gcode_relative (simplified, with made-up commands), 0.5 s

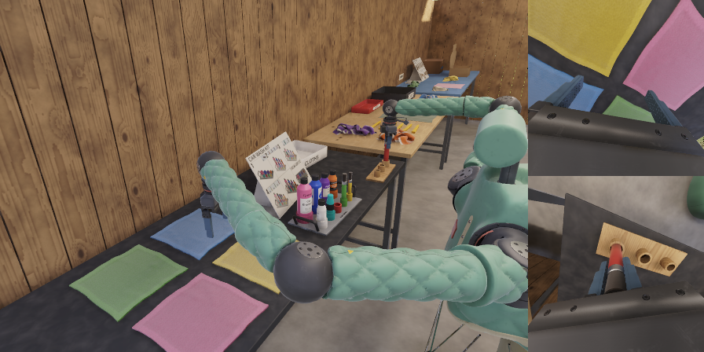R 369 -891 134, 1 0 -100, -31 95 -1, 25. L 888 175 183, 0 0 -100, 0 100 0, 110. Base. Camera 401 1067 774, 31 -87 -39, -95 -32 -5

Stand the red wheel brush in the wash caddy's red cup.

T1 G91 G1 X6.6 Y31.4 Z69.3 A0.0 B0.0 C0.0 S19.2
